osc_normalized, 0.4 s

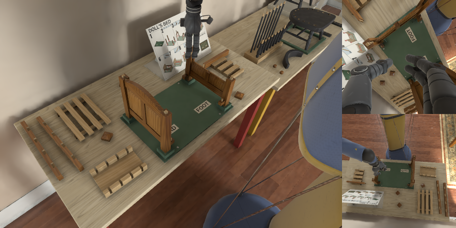R 611 -337 1054, -2 4 -100, -50 86 4, 31, tips 0 -28 176, 15 26 178, -15 26 178. Base. Camera 317 528 1694, 26 -59 -77, -91 -42 2

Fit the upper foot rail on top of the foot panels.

[-0.098, -0.568, -0.162, 0.004, -0.001, 0.264, 0.59, 0.000, 0.000, 0.000, 0.000, 0.000, 0.000, 0.000, 0.000, 0.000, 0.000, 0.000, 0.000]
